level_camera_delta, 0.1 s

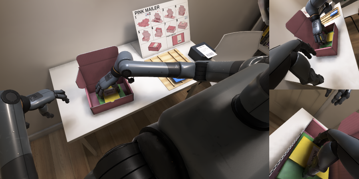R -140 671 460, -2 100 3, -93 -1 -37, 77, tips 17 -5 124, 27 88 125, 6 88 125, -16 89 121. L -331 565 314, 7 99 13, -53 15 -83, 65, tips 16 -6 123, 27 -88 125, 6 -88 124, -13 -40 66. Base. Camera 1501, 0 81 59, 100 0 0

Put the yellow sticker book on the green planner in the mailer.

R501501500500500500486t500503500i500497500m500499499r500498500 L500500500500500500501t500500500i500500500m500500500r500500500 B500500500
